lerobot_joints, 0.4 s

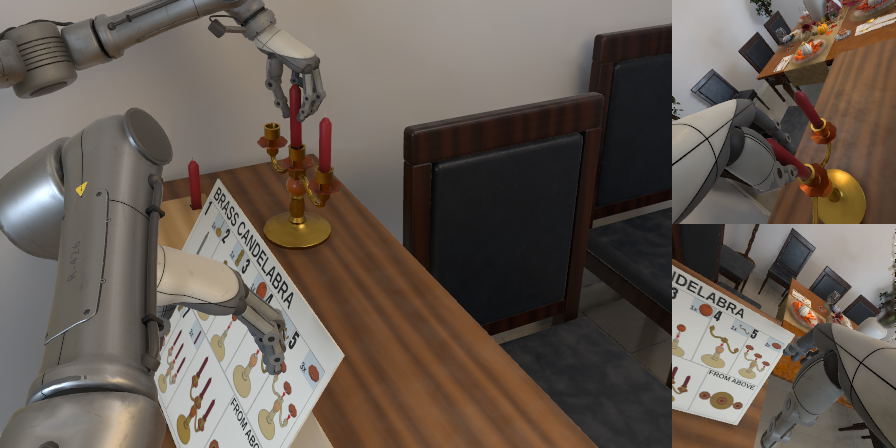R joints 67 57 -47 129 -122 98 -104, 511 -136 289, 1 0 -100, 100 0 1, 104, tips 9 -10 133, 25 112 135, 7 113 135, -11 113 131. L joints 46 60 -16 71 82 -75 -26, 737 515 254, 3 -5 -100, -85 53 -6, 13, tips 16 -35 134, 26 -65 135, 7 -65 135, -11 -47 60. Torso joints 769. Base. Camera 481 -720 806, 22 82 -53, 97 -25 2
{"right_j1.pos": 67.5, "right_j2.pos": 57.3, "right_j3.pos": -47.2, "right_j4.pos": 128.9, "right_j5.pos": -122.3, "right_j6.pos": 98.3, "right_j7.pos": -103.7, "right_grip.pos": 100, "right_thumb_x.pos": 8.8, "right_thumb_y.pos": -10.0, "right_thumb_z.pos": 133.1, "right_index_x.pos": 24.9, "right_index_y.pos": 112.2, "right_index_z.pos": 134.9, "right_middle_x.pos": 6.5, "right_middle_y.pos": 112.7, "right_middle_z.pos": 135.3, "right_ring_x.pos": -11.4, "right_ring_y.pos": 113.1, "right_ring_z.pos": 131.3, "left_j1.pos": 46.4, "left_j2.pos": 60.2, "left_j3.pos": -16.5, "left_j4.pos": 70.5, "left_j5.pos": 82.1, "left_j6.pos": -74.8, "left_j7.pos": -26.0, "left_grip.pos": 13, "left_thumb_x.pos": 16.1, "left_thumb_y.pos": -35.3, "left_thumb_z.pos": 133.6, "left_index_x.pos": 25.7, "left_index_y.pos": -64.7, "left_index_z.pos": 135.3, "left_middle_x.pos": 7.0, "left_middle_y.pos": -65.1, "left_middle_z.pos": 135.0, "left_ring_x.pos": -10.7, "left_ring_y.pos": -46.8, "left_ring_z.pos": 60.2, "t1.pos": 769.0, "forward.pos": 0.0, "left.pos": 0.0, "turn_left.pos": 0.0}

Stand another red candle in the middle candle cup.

{"right_j1.pos": 67.5, "right_j2.pos": 57.2, "right_j3.pos": -47.2, "right_j4.pos": 128.9, "right_j5.pos": -122.3, "right_j6.pos": 98.3, "right_j7.pos": -103.6, "right_grip.pos": 100, "right_thumb_x.pos": 8.8, "right_thumb_y.pos": -9.9, "right_thumb_z.pos": 133.1, "right_index_x.pos": 24.9, "right_index_y.pos": 112.2, "right_index_z.pos": 134.9, "right_middle_x.pos": 6.5, "right_middle_y.pos": 112.7, "right_middle_z.pos": 135.4, "right_ring_x.pos": -11.4, "right_ring_y.pos": 113.0, "right_ring_z.pos": 131.4, "left_j1.pos": 46.0, "left_j2.pos": 59.6, "left_j3.pos": -16.6, "left_j4.pos": 70.0, "left_j5.pos": 81.8, "left_j6.pos": -74.1, "left_j7.pos": -26.7, "left_grip.pos": 0, "left_thumb_x.pos": 16.1, "left_thumb_y.pos": -44.3, "left_thumb_z.pos": 130.6, "left_index_x.pos": 24.6, "left_index_y.pos": -59.1, "left_index_z.pos": 134.1, "left_middle_x.pos": 6.7, "left_middle_y.pos": -61.1, "left_middle_z.pos": 132.9, "left_ring_x.pos": -10.7, "left_ring_y.pos": -46.9, "left_ring_z.pos": 60.2, "t1.pos": 769.0, "forward.pos": 0.0, "left.pos": 0.0, "turn_left.pos": 0.0}
